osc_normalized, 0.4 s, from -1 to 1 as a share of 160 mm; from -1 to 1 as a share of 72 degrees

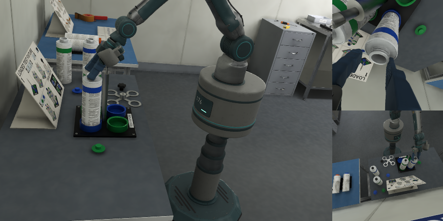R 723 -70 1037, 52 -5 -85, 10 99 0, 62. Base. Camera 1097 1118 1584, -48 -74 -48, -87 47 15

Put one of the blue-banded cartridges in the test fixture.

[0.000, 0.022, 0.105, 0.000, 0.000, 0.000, -0.37, 0.000, 0.000, 0.000]
